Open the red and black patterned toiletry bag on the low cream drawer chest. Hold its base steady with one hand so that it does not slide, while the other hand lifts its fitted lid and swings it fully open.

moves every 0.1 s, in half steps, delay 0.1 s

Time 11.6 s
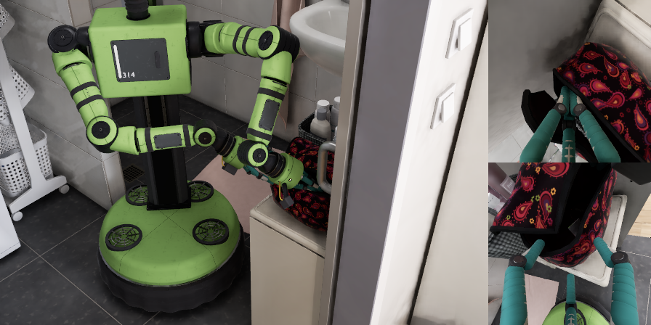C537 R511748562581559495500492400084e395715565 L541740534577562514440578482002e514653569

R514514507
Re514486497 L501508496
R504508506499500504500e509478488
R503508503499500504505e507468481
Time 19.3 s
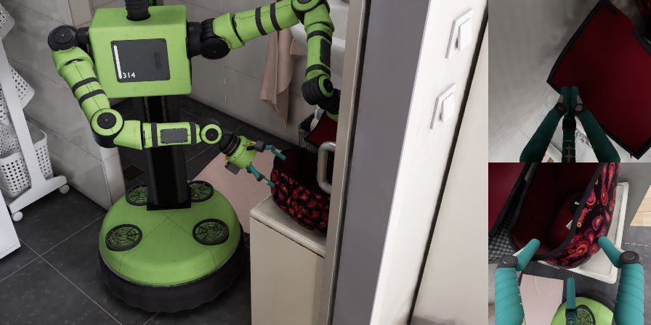C537 R512751564578563494493498400096e399708563 L580713569570565528435575490002e539645615

hold
hold
hold
hold
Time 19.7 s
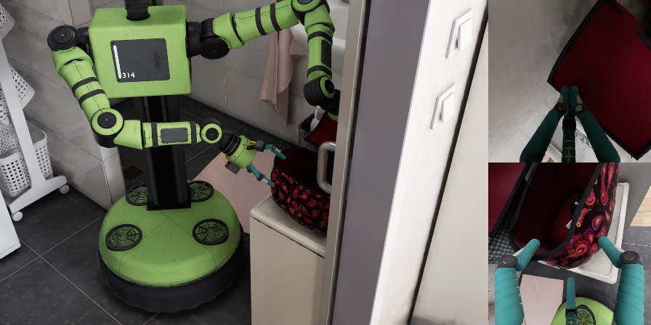C537 R512751564578563494493498400096e399708563 L580714569571565528435575490002e539645616

R494498498 L498502499
R489492500 L491494497
R476484502 L477482492
R461476503501500498503 L464466487497500501538
R441470504 L448446479
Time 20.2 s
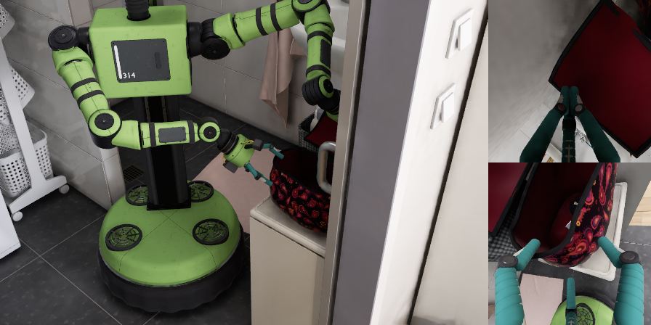C537 R510749565577563494493498400096e397708562 L578712569570565528435575490002e539644616

R424470504500500500504 L439432475500500500540
R419474506 L437430475500498500540
R423480506 L443434477500498500540
R436486506 L455446483500500500540
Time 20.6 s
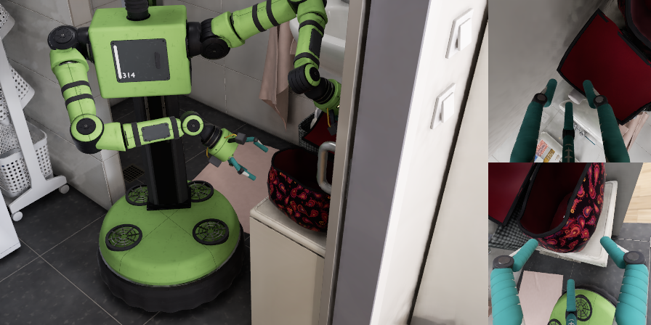C537 R496744566578563493493498400101e383709556 L567700564570566528435575489069e535637613

R452490504e454498487 L466458488502500501533
R471496502e473496492 L481474493
Re487496495
hold
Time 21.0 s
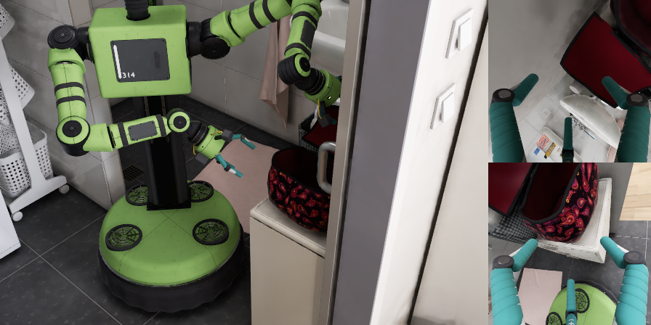C537 R490743566578563493493498400101e377709555 L563694562570565528434575489102e533633612

hold
L500500500
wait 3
L499500502
hold
hold
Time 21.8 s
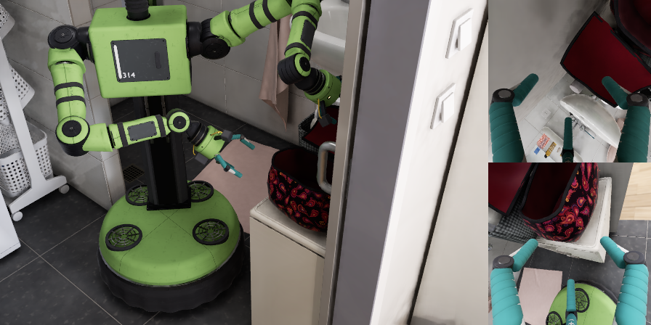C537 R490743566577563493493498400101e377709555 L563694563570565528434575489102e533633612

hold
hold
hold
hold
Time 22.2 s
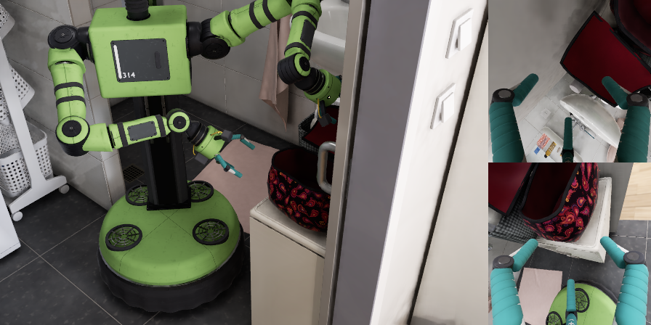C537 R490743566577563493493498400101e377709555 L563694563570565528434575489102e533633612

hold
hold
hold
hold
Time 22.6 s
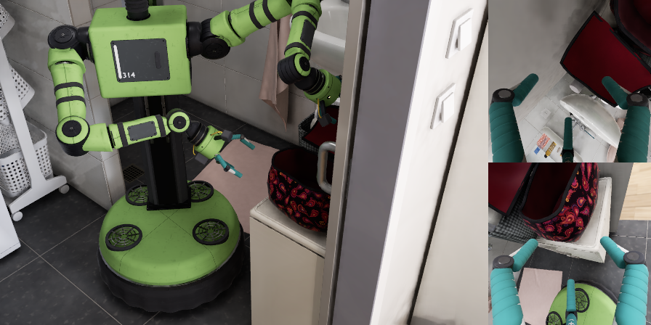C537 R490743566577563493493498400101e377709555 L563694563570566528434575489102e533633612

done
